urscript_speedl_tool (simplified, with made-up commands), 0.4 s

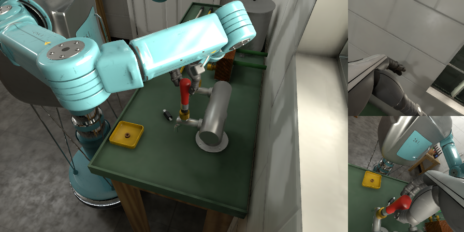R 22 406 482, 0 100 1, -65 -1 76, 32, tips 15 23 124, 23 70 125, 7 70 125. L 61 153 740, 33 35 -88, -94 1 -35, 96, tips 15 12 123, 21 -106 124, 4 -106 125. Base. Camera 704, -1 74 68, 100 2 0

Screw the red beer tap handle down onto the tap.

right: speedl(in_tool([0.001, 0.000, -0.001, -0.01, 0.01, -1.82]), a=5)
right: rq_move(170)
right: set_thumb([0.000, 0.000, 0.000])
right: set_index([0.000, 0.000, 0.000])
right: set_middle([0.000, 0.000, 0.000])
left: speedl(in_tool([0.000, 0.000, 0.000, 0.00, 0.00, 0.00]), a=5)
left: rq_move(0)
left: set_thumb([0.000, 0.000, 0.000])
left: set_index([0.000, 0.000, 0.000])
left: set_middle([0.000, 0.000, 0.000])
set_base([0.000, 0.000, 0.000])
